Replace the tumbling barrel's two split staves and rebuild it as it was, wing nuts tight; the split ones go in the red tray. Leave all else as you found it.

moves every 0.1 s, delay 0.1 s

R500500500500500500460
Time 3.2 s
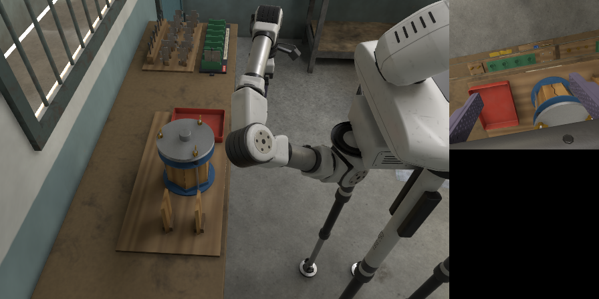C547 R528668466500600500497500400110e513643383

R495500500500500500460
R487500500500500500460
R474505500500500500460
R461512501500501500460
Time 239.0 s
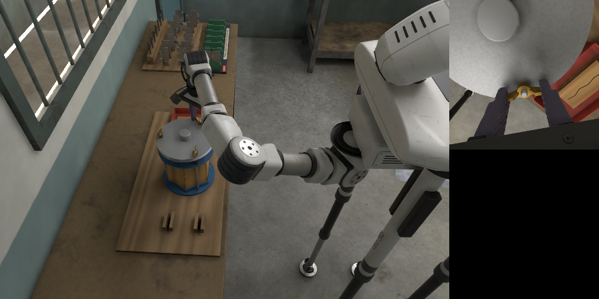C547 R479702466500600500422500563039e508654381

R500500500500544500500
R500500500500555500500
R500500500500557500500
R500500499500558500500e493519501
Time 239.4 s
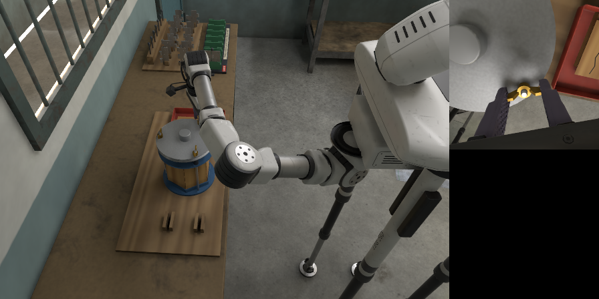C547 R479702466500600500481500598039e506659381

R500500499499554500500
R500500499499535500500
R500500499500515500500
hold
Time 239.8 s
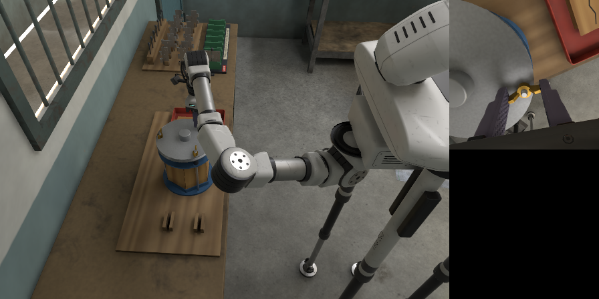C547 R479702466500600500533500595039e504664382

R500500499
hold
R500501499
R500502499500500500515
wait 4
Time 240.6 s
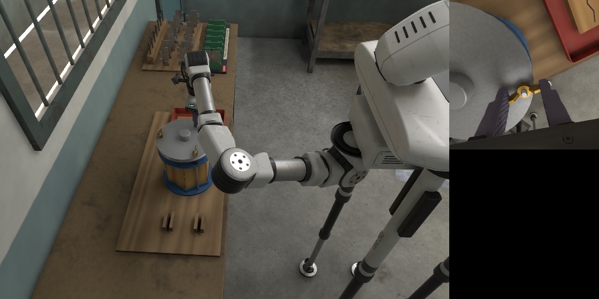C547 R479702466500600500533500594050e504664381

hold
hold
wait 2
R500489500
R501478500500500500540
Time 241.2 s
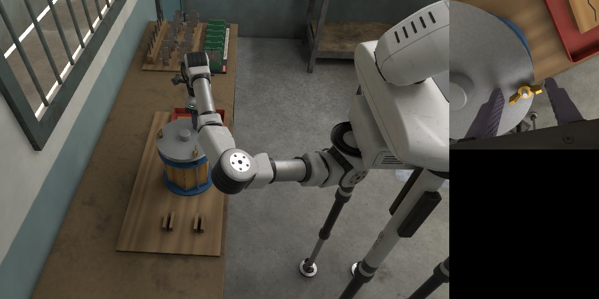C547 R479702466500600500533500594053e504663382

R505469498500500500540
R511467495500500500540
R523473487500500500540
R536482481500500500540
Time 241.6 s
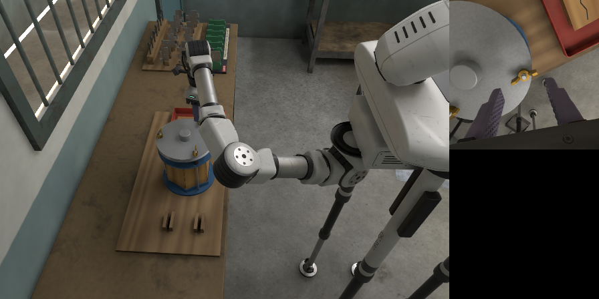C547 R483689465499600500533500594066e507657380

R545489475500500500537e513497472
R549491474
R549492474
R545492476
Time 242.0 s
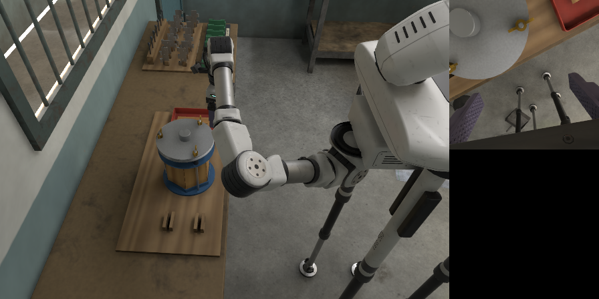C547 R501684455499600500533500594110e513655368

R536494481
R524496487
R512498493
hold
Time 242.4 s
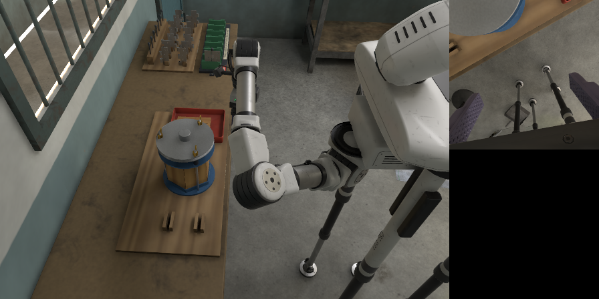C547 R514682447499600500533500594110e518654362

R501500500
hold
hold
hold
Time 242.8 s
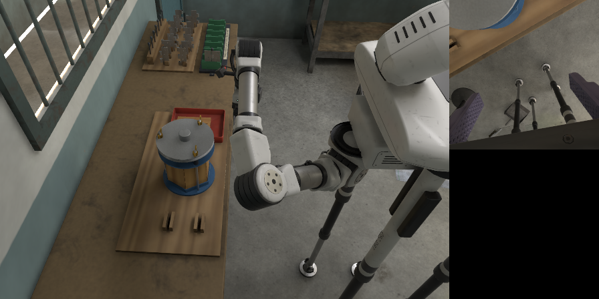C547 R515682447500600500533500594110e518654362

hold
hold
hold
hold
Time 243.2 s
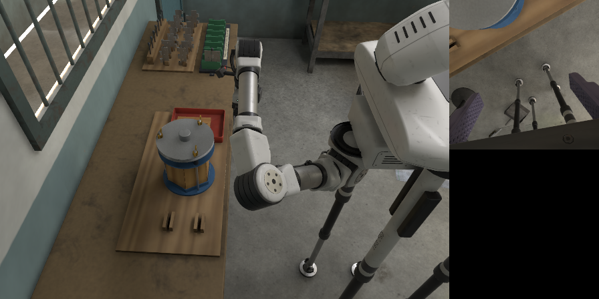C547 R515682447500600500533500594110e518654362

done
